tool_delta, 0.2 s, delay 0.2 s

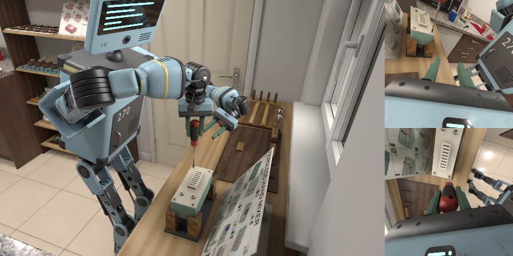R 16 467 777, 0 100 -1, -100 0 -10, 33. L 87 578 960, -71 35 -61, -70 -24 67, 42. Base. Camera 760, 1 50 87, 100 -2 0

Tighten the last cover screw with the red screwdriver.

R500498492502500475467 L500500500 B500500500
